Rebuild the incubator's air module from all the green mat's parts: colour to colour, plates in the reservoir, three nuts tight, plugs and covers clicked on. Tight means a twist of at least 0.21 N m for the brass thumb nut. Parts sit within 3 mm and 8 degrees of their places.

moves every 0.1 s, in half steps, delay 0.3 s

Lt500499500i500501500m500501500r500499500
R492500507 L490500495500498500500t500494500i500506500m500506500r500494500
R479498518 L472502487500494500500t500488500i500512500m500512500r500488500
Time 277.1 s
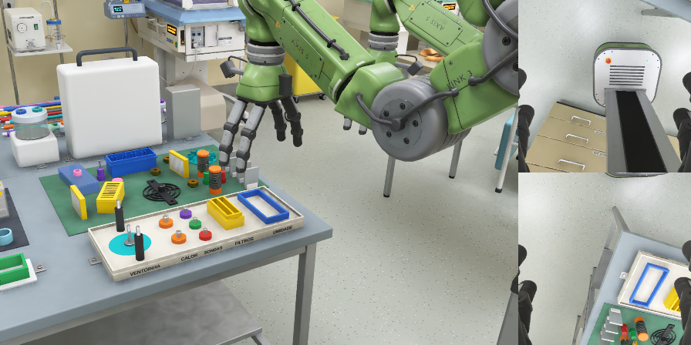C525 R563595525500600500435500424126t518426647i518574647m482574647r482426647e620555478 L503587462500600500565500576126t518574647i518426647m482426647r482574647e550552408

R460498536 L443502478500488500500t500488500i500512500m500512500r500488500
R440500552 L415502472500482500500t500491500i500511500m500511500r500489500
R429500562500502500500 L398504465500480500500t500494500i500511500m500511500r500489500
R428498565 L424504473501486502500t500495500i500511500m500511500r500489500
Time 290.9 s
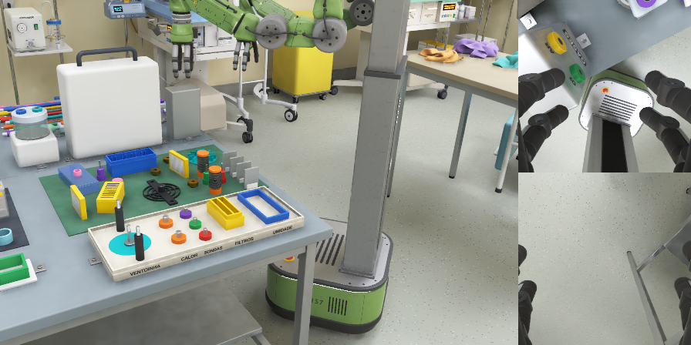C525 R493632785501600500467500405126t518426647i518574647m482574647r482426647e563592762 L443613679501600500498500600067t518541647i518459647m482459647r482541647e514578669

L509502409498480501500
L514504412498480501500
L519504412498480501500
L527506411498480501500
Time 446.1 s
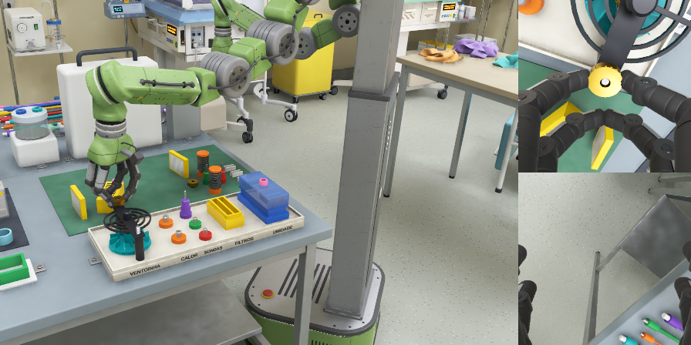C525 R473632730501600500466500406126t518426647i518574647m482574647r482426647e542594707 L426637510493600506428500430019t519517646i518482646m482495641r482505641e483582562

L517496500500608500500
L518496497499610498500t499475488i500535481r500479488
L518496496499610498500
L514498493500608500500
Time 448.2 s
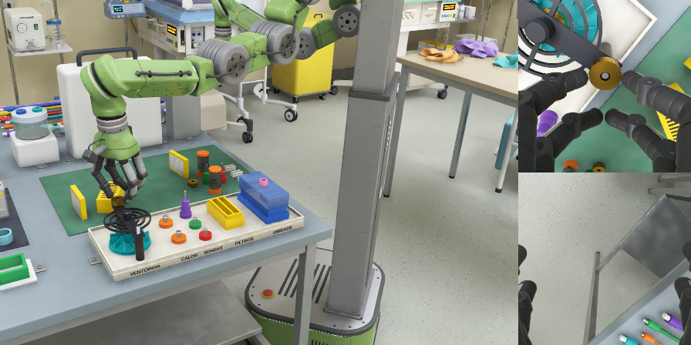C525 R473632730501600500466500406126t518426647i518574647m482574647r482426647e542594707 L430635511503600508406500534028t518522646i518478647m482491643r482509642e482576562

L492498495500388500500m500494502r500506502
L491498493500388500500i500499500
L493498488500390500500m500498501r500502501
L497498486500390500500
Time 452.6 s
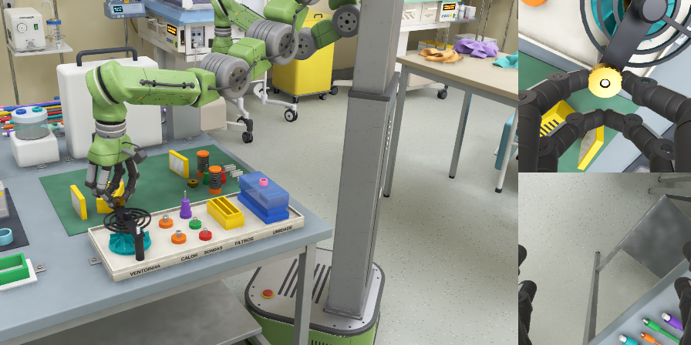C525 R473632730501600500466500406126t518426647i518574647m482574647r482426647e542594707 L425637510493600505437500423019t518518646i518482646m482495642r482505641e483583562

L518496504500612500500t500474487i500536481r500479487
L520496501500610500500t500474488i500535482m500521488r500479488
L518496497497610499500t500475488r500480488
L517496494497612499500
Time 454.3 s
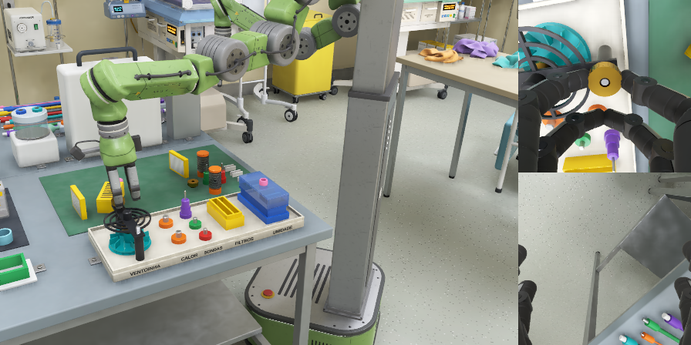C525 R473632730501600500466500406126t518426647i518574647m482574647r482426647e542594707 L433637509508600503465500594020t519518646i518482646m482495642r482505642e482573562

L495486510500418500500t500501500i500499500m500498500r500502500e499500498
L491488510500396500500t500502499i500498500r500502500e499506498
Re500492500 L488494509500388500500e501518497
L488498507500386500500t500501500i500499500m500492502r500508502e502520499
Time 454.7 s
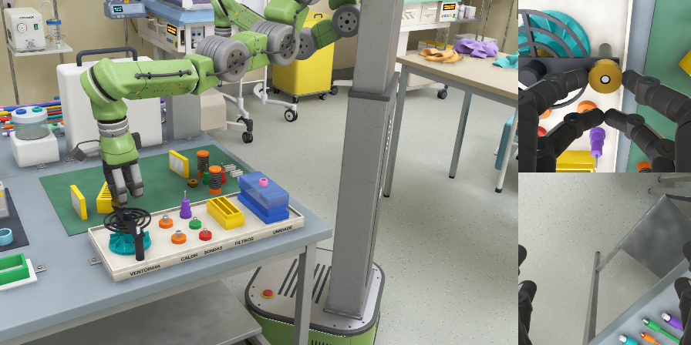C525 R473632730501600500466500406126t518426647i518574647m482574647r482426647e542594707 L433636510507600505444500583026t519521647i518479647m482493643r482507642e482574562

L486496503500384500500t500499500m500490503r500510503
L487498500500386500500m500490503r500510503
L488498496500386500500m500493502r500507502
L489498493500386500500m500495501r500505501
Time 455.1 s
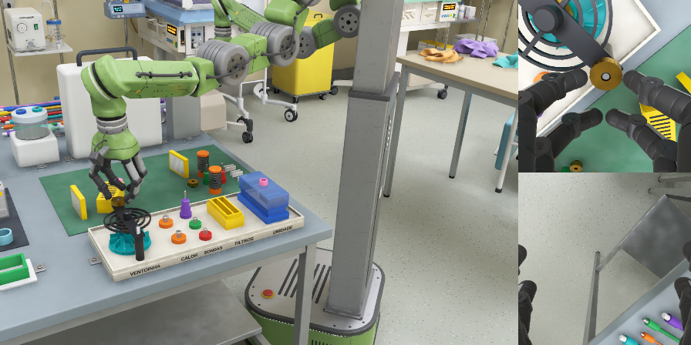C525 R473632730501600500466500406126t518426647i518574647m482574647r482426647e542593707 L429635511502600508401500516029t519523646i518478647m482490643r482510643e482576562

L492498490499386503500m500497501r500503501
L494498489499386503500
L498498488500386500500
L499496485500384500500
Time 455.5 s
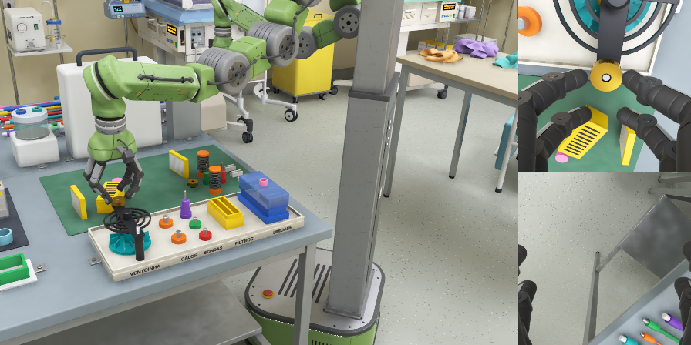C525 R473632730501600500466500406126t518426647i518574647m482574647r482426647e542593707 L426635510495600507424501435028t519522646i518478647m482480646r482520646e482581562

L503498486500386500500
L506498487500386500500
L510498488500386500500t500501500
L513498489501386502500
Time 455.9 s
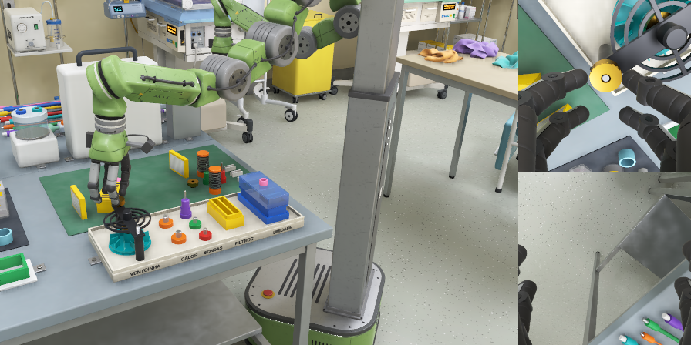C525 R473632730501600500466500406126t518426647i518574647m482574647r482426647e542593707 L425635507491600500501500400028t519521646i518478647m482478646r482522646e483585562

L514498491501386502500
L517498494500386500500
L519502499500386500500
L518504502500386500500
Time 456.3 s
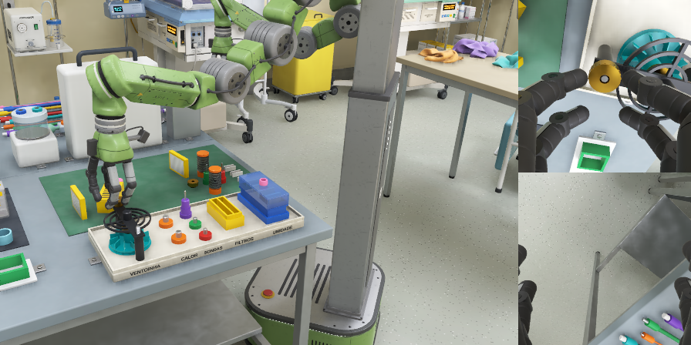C525 R473632730501600500466500406126t518426647i518574647m482574647r482426647e542593707 L426635504494600493577500436028t519522646i518478647m482478647r482522646e482587563

L517506505500384500500
L515506507500394500500
L511502507500434500500
hold
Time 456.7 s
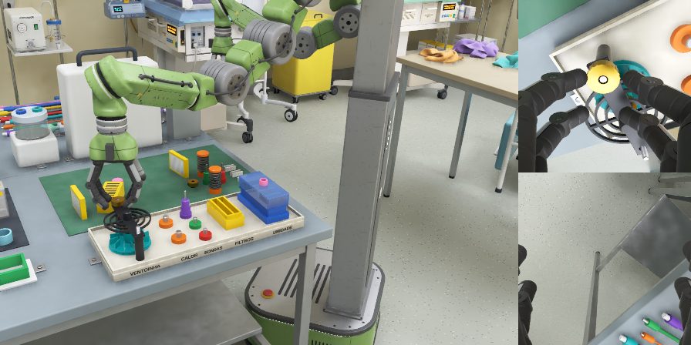C525 R473632730501600500466500406126t518426647i518574647m482574647r482426647e542593707 L430636503501600492598500518029t519522646i518478647m482478647r482522646e482588562

L503500501500496500500
hold
L503498501
L503496501500502500500t500498500i500503499m500503500r500498500
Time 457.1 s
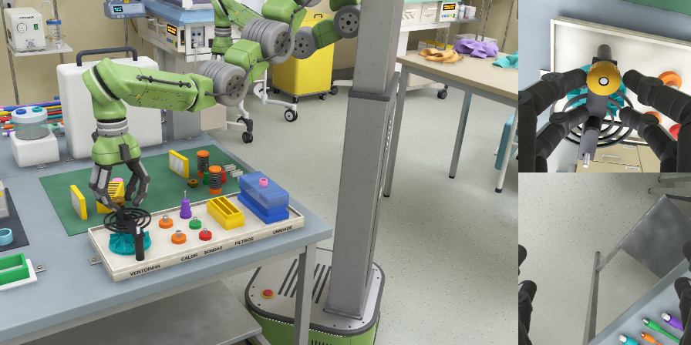C525 R473632730501600500466500406126t518426647i518574647m482574647r482426647e542593707 L432637504506600493577500564029t519522646i518477647m482478647r482522646e481588562

L503498501500506500500t500496500i500506500m500505500r500496500
L501498502500512500500r500496500
L498498501501530502500t500496500i500500499m500504500r500496500
L496498500501552502500t500492497i500513495m500511496r500489496
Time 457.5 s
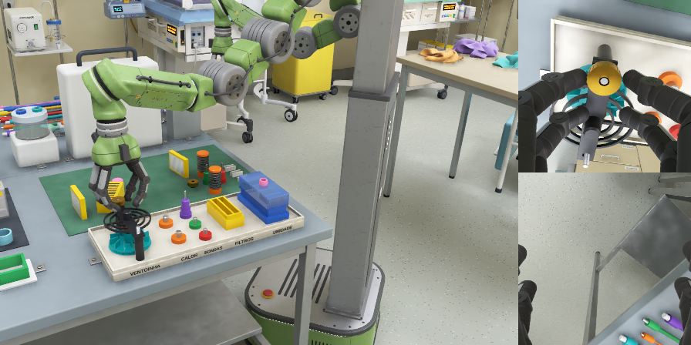C525 R473632730501600500466500406126t518426647i518574647m482574647r482426647e542593707 L432637504506600493577500564028t519522646i518478647m482479647r482522646e481588562

L492498496500582500500t500476488i500537480m500533481r500467482
L488498496498604501500t499464477i500552462m500547463r500454464
L487496500498612501500t499464476i500551461m500538468r500462469
L487496505498614501500t499464478i500549464m500535473r500465473
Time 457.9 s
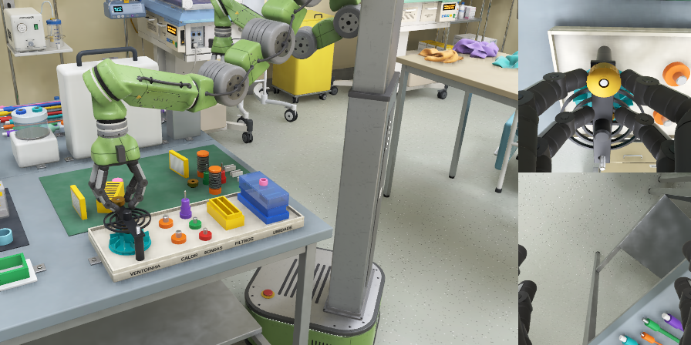C525 R473632730501600500466500406126t518426647i518574647m482574647r482426647e542593707 L431637503504600493590500544023t519519646i518479646m482485646r482516646e482588562

L488496507500616500500t500466480i500548466m500533476r500466476
L489496510500616500500i500548467r500467476
L490496514500616500500t501467481i500548468r500467477
L493496515500616500500i500547469m500532477r500468477
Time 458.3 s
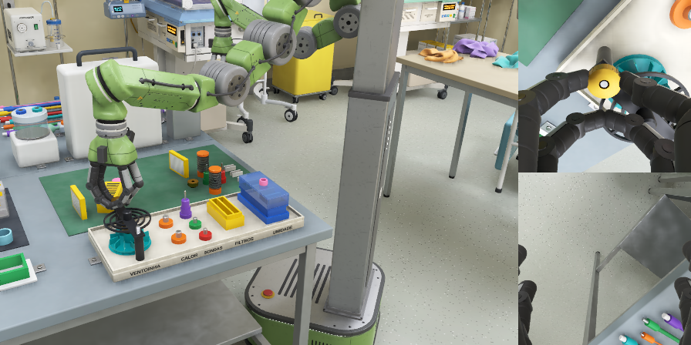C525 R473632730501600500466500406126t518426647i518574647m482574647r482426647e542593707 L427638503497600492593500465019t518517645i518482645m482496640r482505640e482588563

L498496518500616500500t500468482i500545470m500531478r500469478
L501496519500616500500t499469483i500545471m500530479r500470479
L505496519500616500500i500544472m500529480r500471480
L509496518500614500500t499470484i500543473r500471481
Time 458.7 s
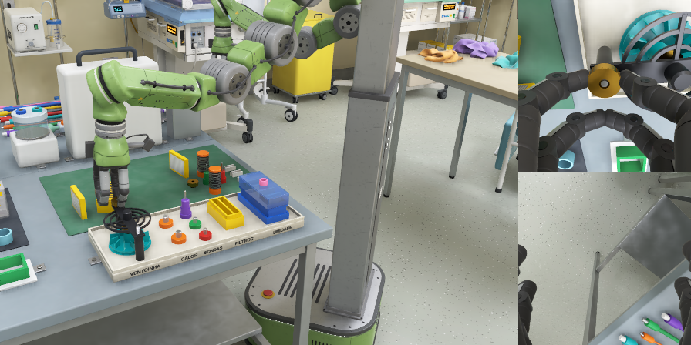C525 R473632730501600500466500406126t518426647i518574647m482574647r482426647e542593707 L425638506492600497532500405019t519517645i518482646m482496641r482505641e483587562

L513496517500614500500t500470484i500542474m500528481r500472481
L514496516500614500500i500542475r500472482
L518496513500614500500t500471484i500541475m500527482r500473482
L518496508500608500500t499471485i500541476r500473483
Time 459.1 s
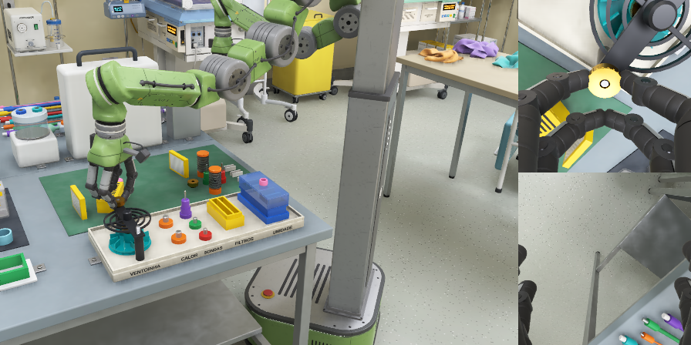C525 R473632730501600500466500406126t518426647i518574647m482574647r482426647e542593707 L425638509493600505447500415019t518517645i518482646m482496641r482505641e483584562

L513496506500566500500i500540476m500526483
L508496504500522500500
L504496505
Lt500472486i500540477m500526484r500474484
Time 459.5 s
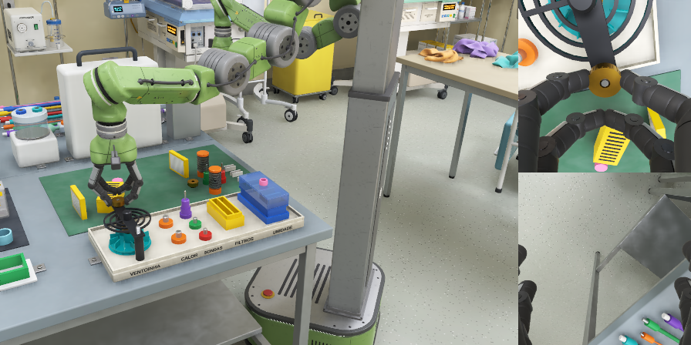C525 R473632730501600500466500406126t518426647i518574647m482574647r482426647e542593707 L428638511498600509401500484019t519517645i518482646m482496641r482505641e482580562

Lt500468483i500544472m500530479r500470479
Lt500465479i500548466m500534474r500466474
L504496505500502500500t499464478i500549465m500535472r500465472
L506496504499514498500
L508496505499526498500
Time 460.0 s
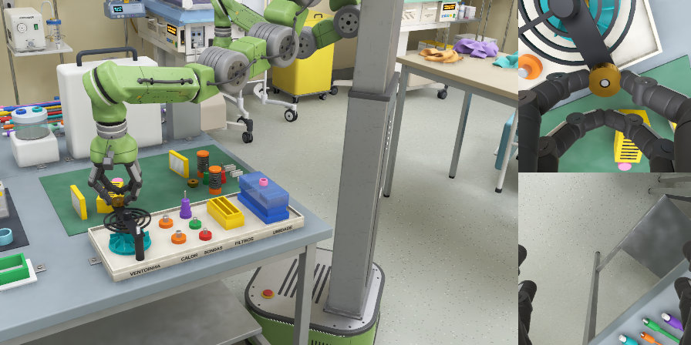C525 R473632730501600500466500406126t518426647i518574647m482574647r482426647e542593707 L428638511499600509400500494019t519517646i518482646m482496641r482505642e482580562

L508496505500532500500
L508496505500534500500
L508494505500534500500
L508496505500534500500
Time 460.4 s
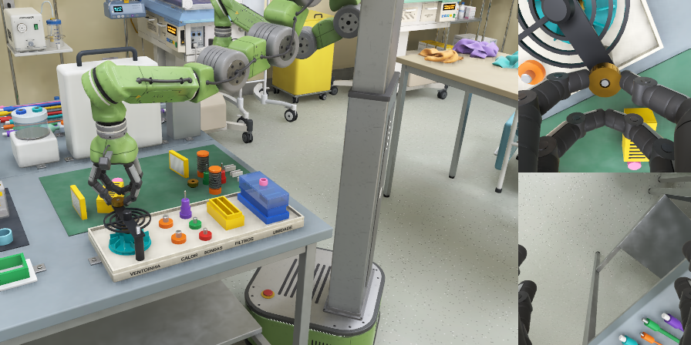C525 R473632730501600500466500406126t518426647i518574647m482574647r482426647e542593707 L429638511501600509400500505019t518517645i518483646m482496641r482505641e482579562

L510496503500534500500
L510496503499534498500
L510496503499534498500
L510496503500534500500
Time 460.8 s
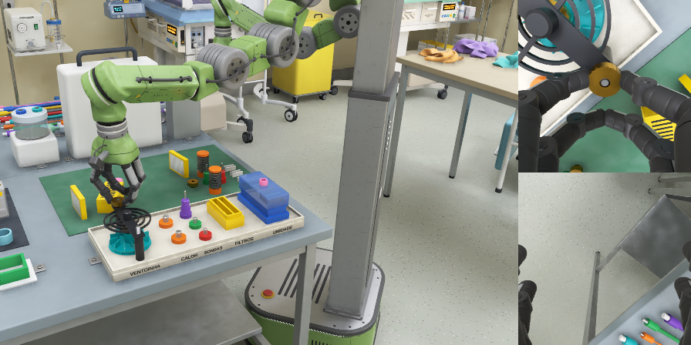C525 R473632730501600500466500406126t518426647i518574647m482574647r482426647e542593707 L430638511503600508405500531018t518517645i518482646m482496641r482505641e482578562

L509496501500536500500
L509496501500536500500
L507496502500534500500
L506496500498534501500
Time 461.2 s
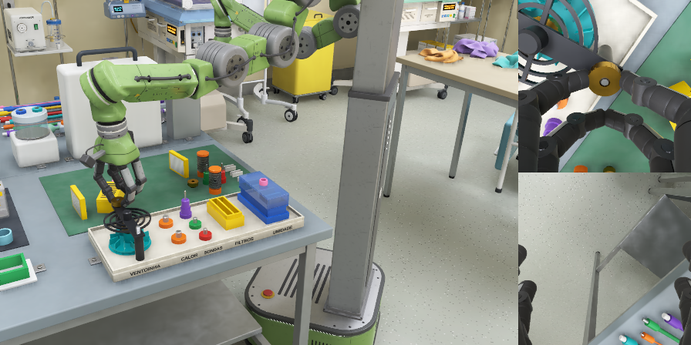C525 R473632730501600500466500406126t518426647i518574647m482574647r482426647e542593707 L431638511505600507416500554018t519517645i518482646m482496641r482505641e482576562

L506496500498536501500
L506496500500536500500
L506496498500536500500
L506496498500534500500
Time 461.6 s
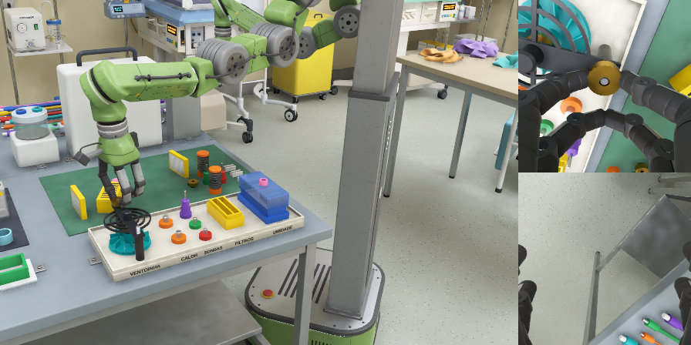C525 R473632730501600500466500406126t518426647i518574647m482574647r482426647e542593707 L432638510507600506433500574018t519517645i518482646m482496641r482505641e482575562

L504496499500522500500
L503496501500510500500
hold
L503496501
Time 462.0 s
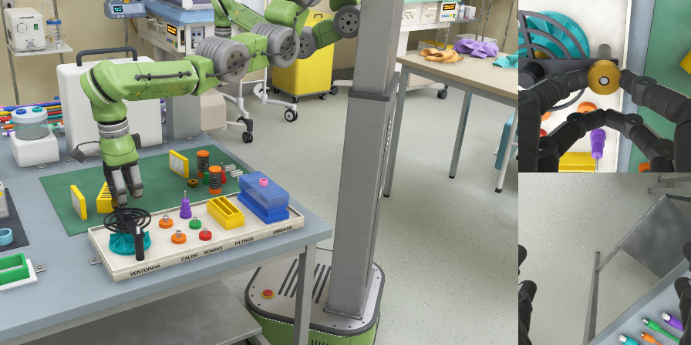C525 R473632730501600500466500406126t518426647i518574647m482574647r482426647e542593707 L433637509508600504453500588019t520517645i518482646m482496641r482505641e482574562

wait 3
L503494501
hold
Li500550463
hold
hold
L503492501t499481491i500530486m500520488r500480488
Lt500499500i500501500m500501500r500499500
Lt500501500i500499500m500499500r500501500
Lt500501500i500499500m500499500r500501500
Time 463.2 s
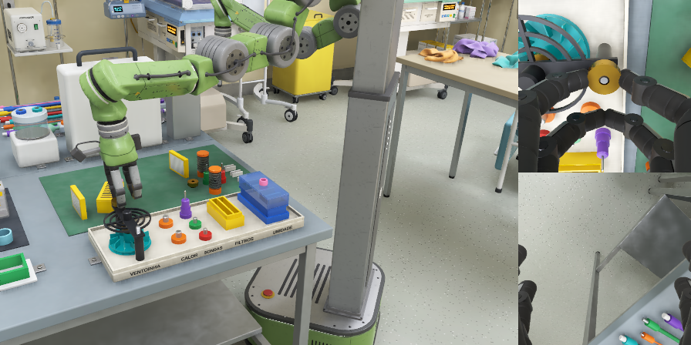C525 R473632730501600500466500406126t518426647i518574647m482574647r482426647e542593707 L433637509509600504456500590019t520517645i518482646m482496641r482505641e481574562

L503494501t500501499i500499499m500499499r500501499
L503492501t500502499i500499499m500498499r500501499
L503476501t499505500i500497499m500489502r500510502
L498460505500494500500t499506501i500497500m500486504r500512504
